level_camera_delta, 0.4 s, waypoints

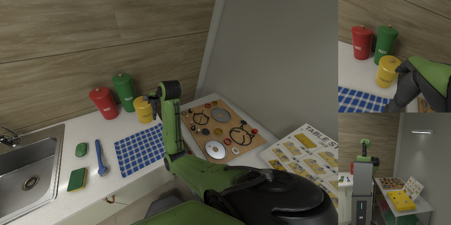R -88 429 406, -24 97 -7, -30 0 95, 96, tips 15 -12 123, 21 106 124, 4 106 125, -13 107 122. Base. Head -18 48. Camera 1581, 0 74 67, 100 0 0

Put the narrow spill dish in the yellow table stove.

R501499498500500500500t500500500 B526497377
